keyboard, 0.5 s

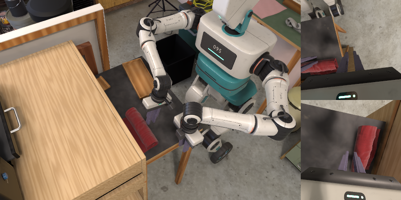R 8 1018 622, -18 98 -10, -85 -21 -49, 20. L 145 938 446, 0 100 0, 50 0 -87, 20. Base. Camera 1064, 0 81 59, 100 -1 0

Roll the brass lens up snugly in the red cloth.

R> a31 r8 s17
